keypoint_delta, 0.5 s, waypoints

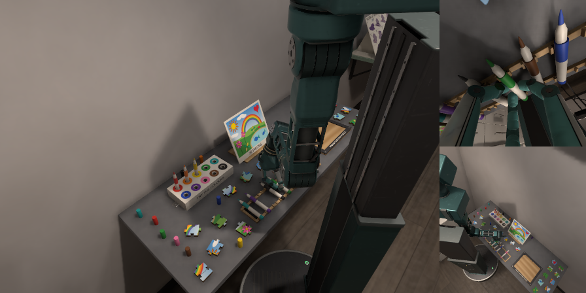R 184 851 755, 28 91 -31, 90 -36 -24, 14, tips 0 -14 151, 17 10 153, -11 6 151. Base. Camera 873, -4 64 77, 100 7 0

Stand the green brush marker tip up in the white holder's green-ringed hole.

R500490499513495499487506506t500504498i487493494m508497497 B500500500
